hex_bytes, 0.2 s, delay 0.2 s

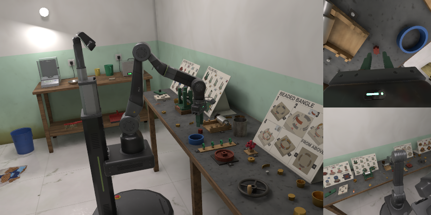R 172 626 1533, 0 100 -1, -52 -1 -86, 32. Base. Camera 688, -2 32 95, 100 8 0

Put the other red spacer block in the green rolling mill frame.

8037FF836800800800B5E800800800
